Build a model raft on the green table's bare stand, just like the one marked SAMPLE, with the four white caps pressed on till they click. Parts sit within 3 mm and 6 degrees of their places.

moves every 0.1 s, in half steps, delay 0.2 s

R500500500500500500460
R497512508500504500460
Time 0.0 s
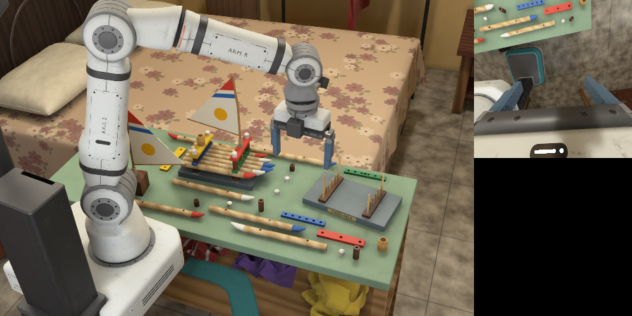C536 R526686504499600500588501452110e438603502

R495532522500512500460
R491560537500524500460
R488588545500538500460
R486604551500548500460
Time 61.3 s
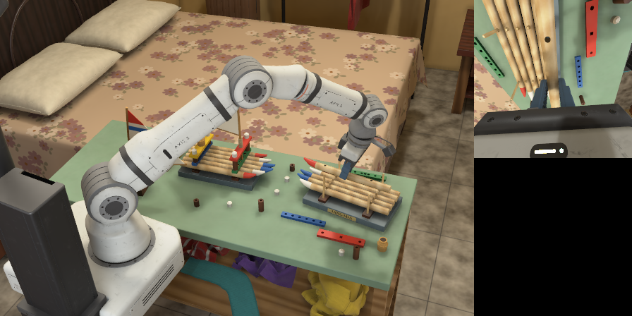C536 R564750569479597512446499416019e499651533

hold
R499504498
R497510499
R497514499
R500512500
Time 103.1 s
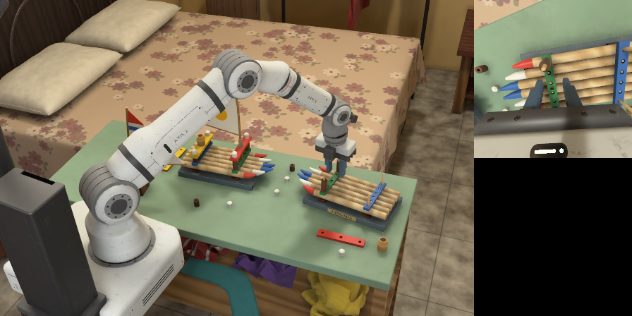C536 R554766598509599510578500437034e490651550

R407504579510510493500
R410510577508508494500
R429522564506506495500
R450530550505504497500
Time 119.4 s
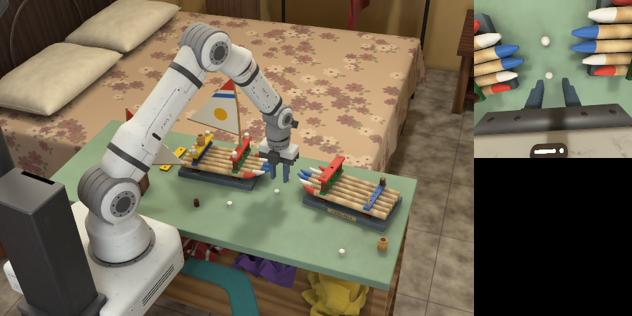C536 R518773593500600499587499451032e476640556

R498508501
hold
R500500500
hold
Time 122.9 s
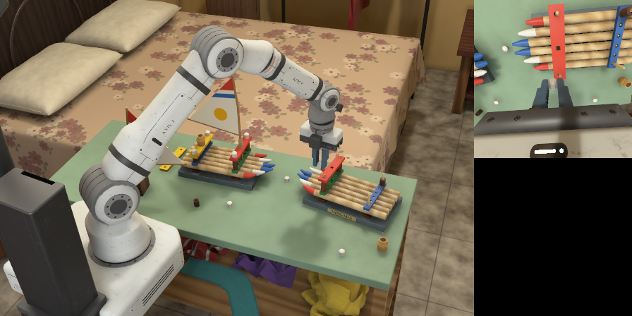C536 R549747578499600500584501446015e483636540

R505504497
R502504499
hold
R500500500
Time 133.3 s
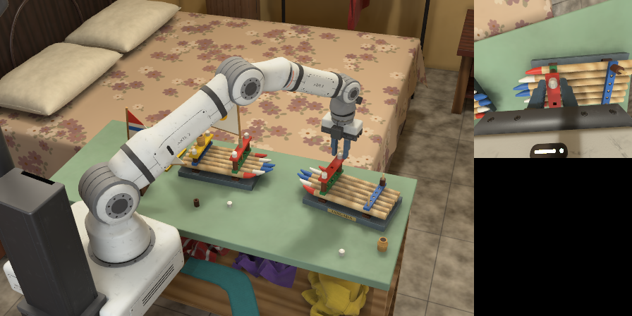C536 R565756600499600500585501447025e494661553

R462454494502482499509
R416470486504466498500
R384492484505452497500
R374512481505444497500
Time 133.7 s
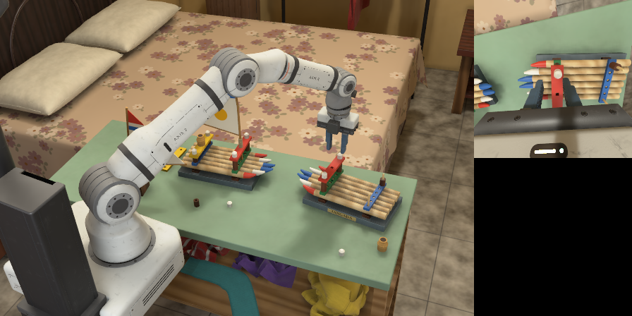C536 R556749598500600502591501459034e488649550

R374526481506438499500
R374532481507434501500
R374532481509430500500
R374532481510428502500
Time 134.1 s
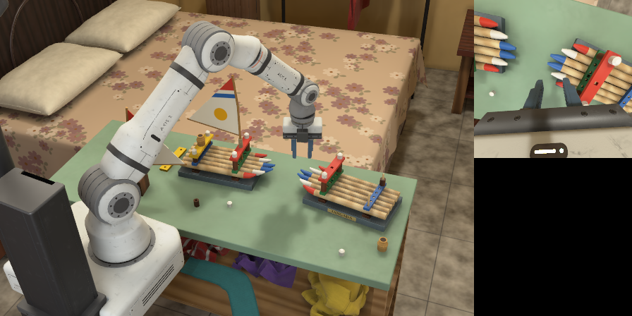C536 R526754594499600508599501510034e475633547

R372532480508428503500
R372532480506428504500
R372532480507428506500
R373532480506430508500
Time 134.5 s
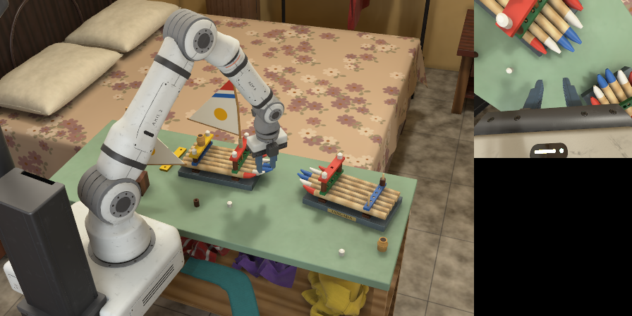C536 R501760591492599512584500555034e467626547

R375532479505434506500
R375534479505438506500
R385532481503448507500
R406530484501460506500
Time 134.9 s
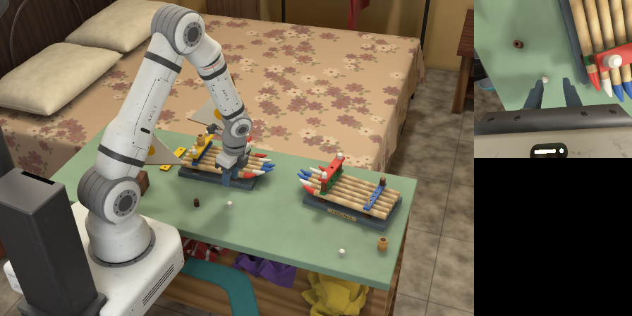C536 R471769585481598509543500590034e460625552

R433524489500472504500
R457518493501482502500
R476514496501490502500
R486510498
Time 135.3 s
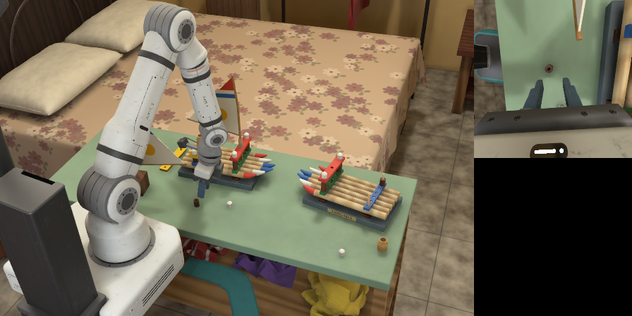C536 R458773583477597506525500597034e456627558

R493506499501498502500
hold
hold
hold
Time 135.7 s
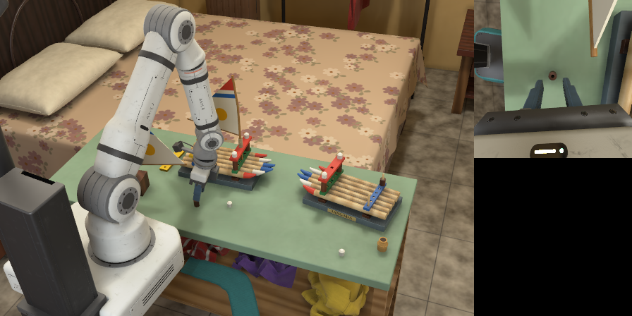C536 R456775583476597506524500597034e456628559

hold
R496514502
R490530502498500501500
R488536503
R492532502
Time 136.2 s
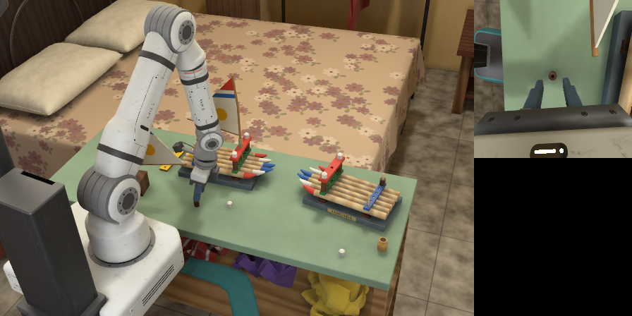C536 R455778583476597505524501597034e457631562

R494522501
R496514502
R498506501
hold
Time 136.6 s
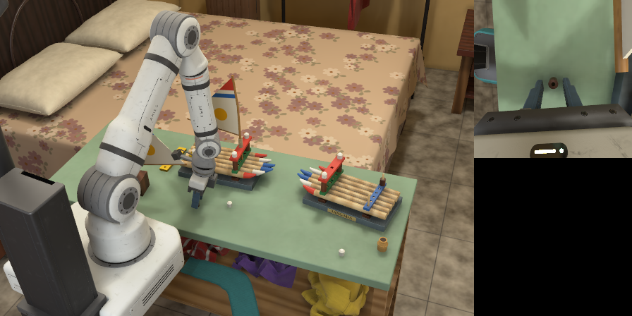C536 R454783584476597505524501597034e458635566

hold
R500500500500500500466
hold
hold
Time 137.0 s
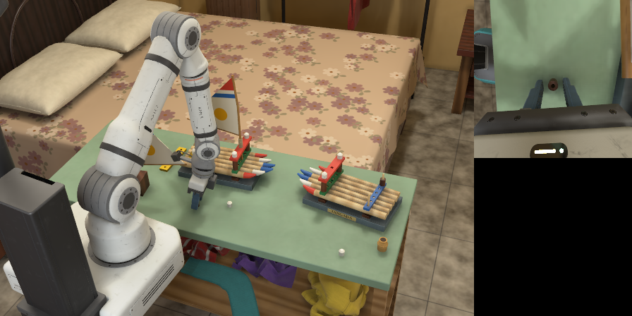C536 R454783584476597505524501597033e458635566

hold
hold
hold
hold
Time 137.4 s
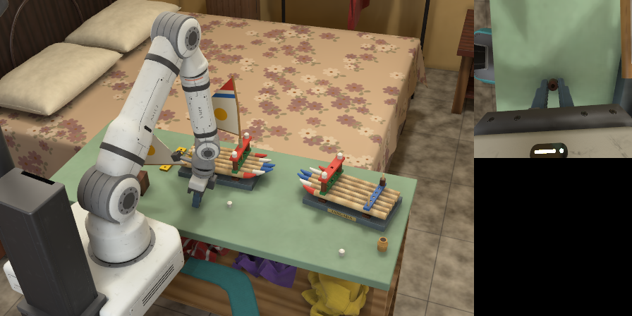C536 R454783584476597505524501597016e458635566

hold
R514480498
R534462493500502500500
R568456486500504500500
R596462479500506500500
R612468476500508500500
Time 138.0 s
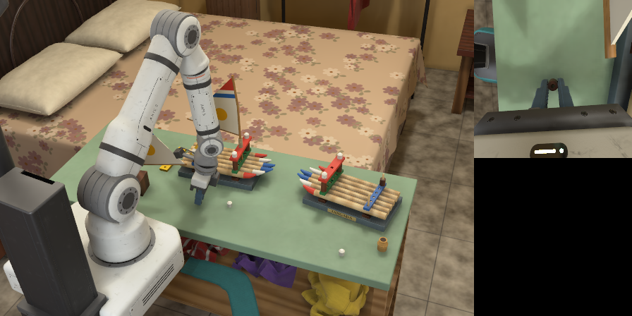C536 R462777582476597506525501597016e460631559

R615470477500508500500
R615470477500508500500
R615472477499508498500
R616474474499510498500
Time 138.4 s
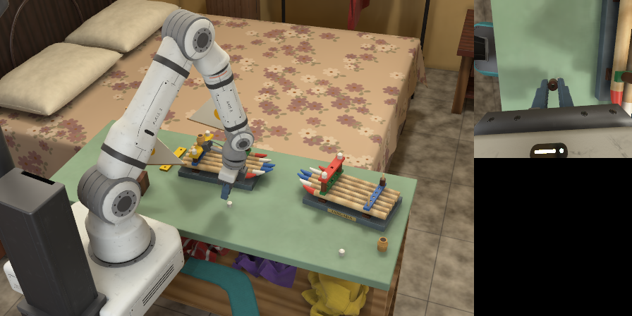C536 R486770577476597507531500595016e471629548

R615474477500510500500
R615472477500510500500
R615472477499510498500
R615474477499510498500
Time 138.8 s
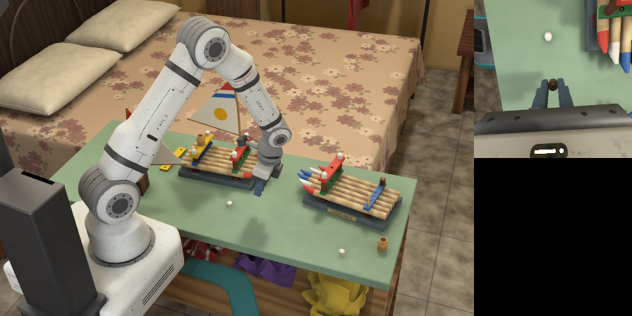C536 R508765573476597509537501593016e479632539

R615474477500510500500
R614474475500510500500
R615474477499510498500
R615474477499510498500
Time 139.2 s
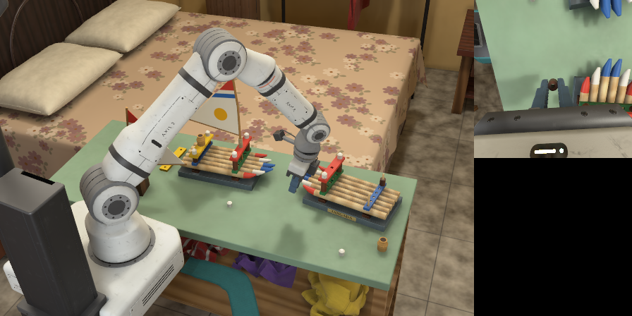C536 R534759568477597510544501590016e489638534

R615474477500508500500
R615476477502508499500
R609478478502508499500
R591484482
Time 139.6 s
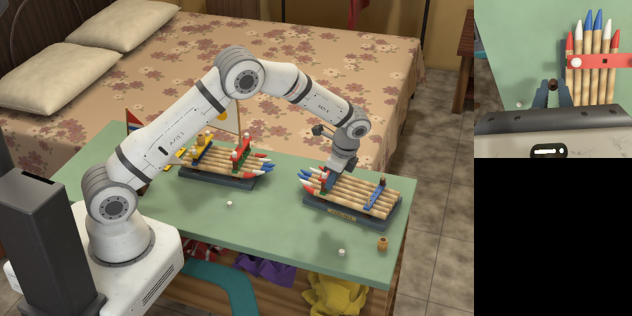C536 R562753562478597512551501586016e499649530

R568492486499504498500
R544496490
R528500494
R516502497
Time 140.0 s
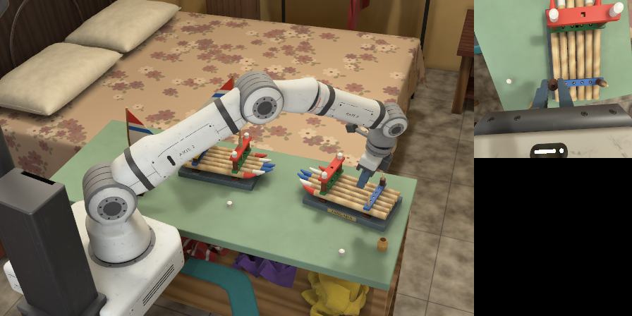C536 R578751559479597512554501584016e506662527

R509504500
R504502500
hold
hold
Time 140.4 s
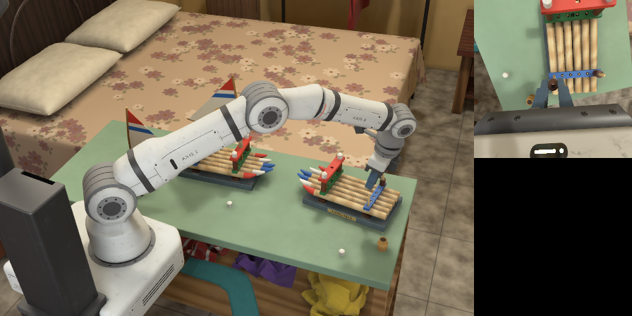C536 R580751558479597512554501584016e508665527

hold
R499514503
R497528504
R499532503
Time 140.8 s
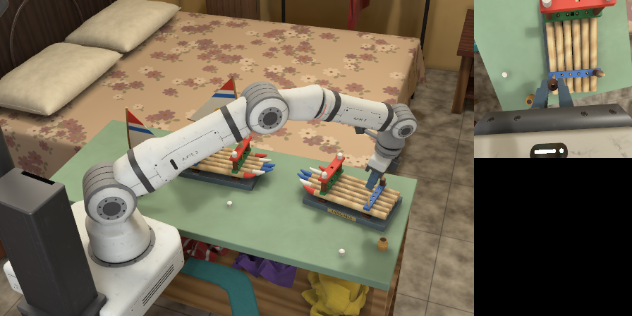C536 R580752558479597512554501584016e508666527

R500526500
R500518500
R498516501
R500518500
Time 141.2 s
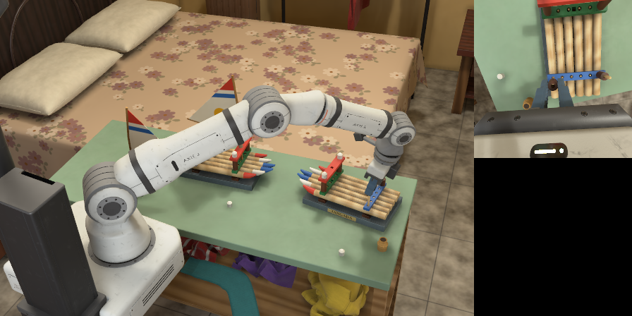C536 R580758559479597512554501584016e509668528

R499524498
R500534500
R500540500
R500530500
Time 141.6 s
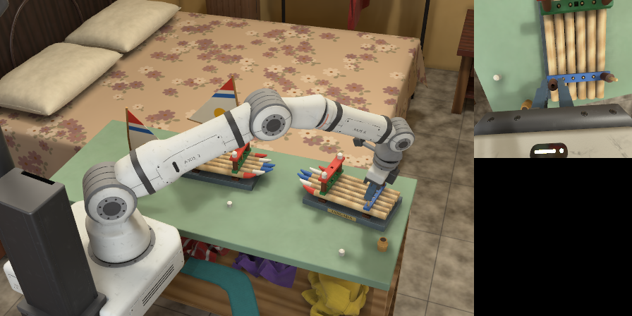C536 R580765559479597512554501584016e510671528

R500516500
hold
hold
hold
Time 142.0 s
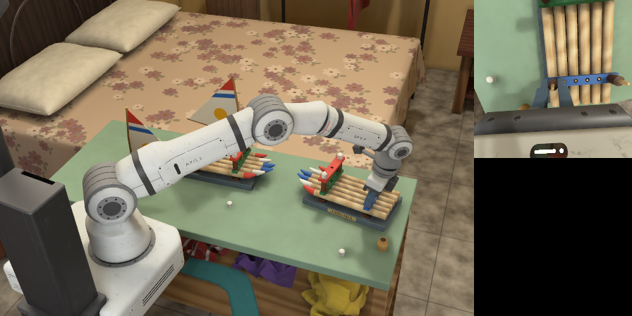C536 R580768559479597512554501584016e510674528

R497500499500500500510
hold
R500500500
hold
hold
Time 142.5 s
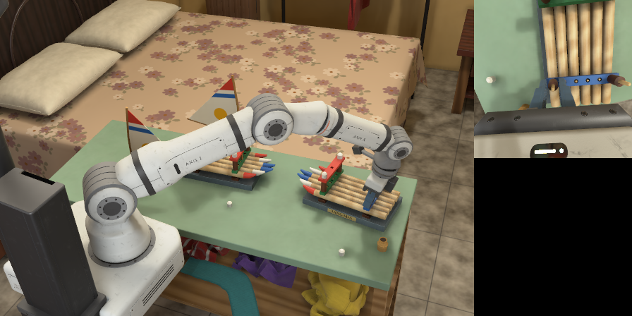C536 R580768559479597512554501584026e510674528

hold
R502488499
R505468497
R497452499500504500500
R477446508501508497500
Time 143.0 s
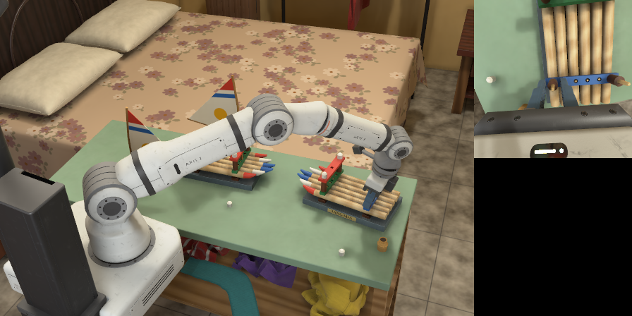C536 R580765559479597512554501584026e510673528

R449448524501514497521
R419448540500522496500
R399454549498526496500
R391460551498528496500
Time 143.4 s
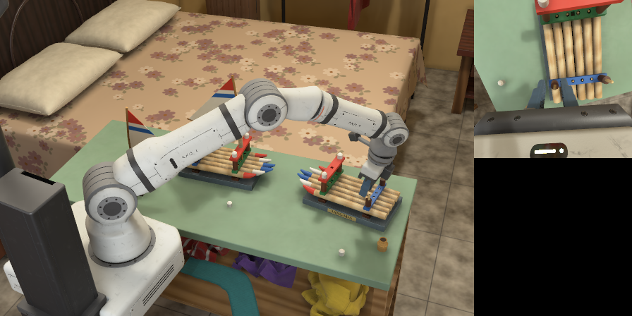C536 R570754563483597515562499578034e502654529

R389470550498528496500
R387478551498528496500
R386484553498528496500
R386490553498528496500
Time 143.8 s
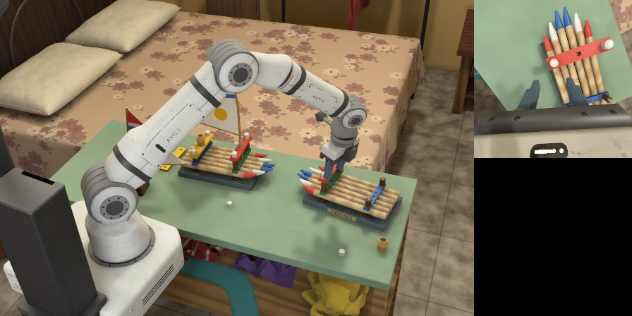C536 R546747575490598516578497563047e485634534

R386494553498528496500
R385498552496528497500
R385500552496526497500
R386500553496526497500
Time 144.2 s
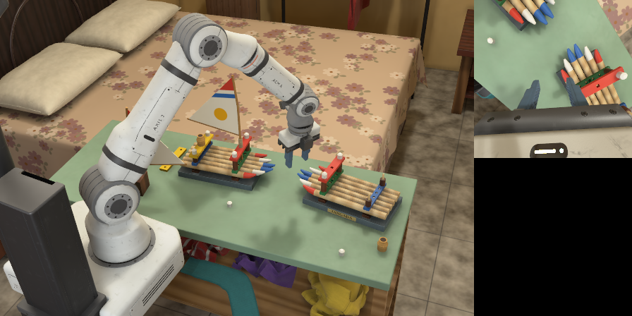C536 R524746585496599516588496547047e469623538

R386500553497528499500
R384502554497528499500
R384504554497528499500
R384504554497526499500
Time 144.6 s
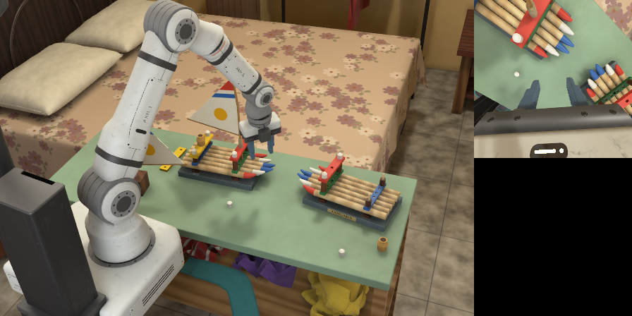C536 R496746598502599513596494526047e455618544

R386504553497526499500
R386504553496528500500
R387506555496528500500
R386508558496528500500
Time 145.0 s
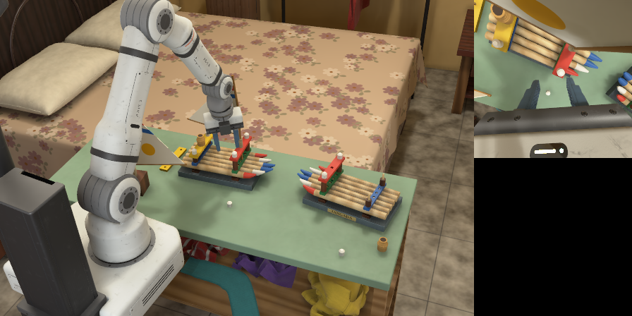C536 R475747608506599510599493509047e441617551

R389512561496528502500
R392516566495528503500
R399524572495528503500
R405534575495526504500
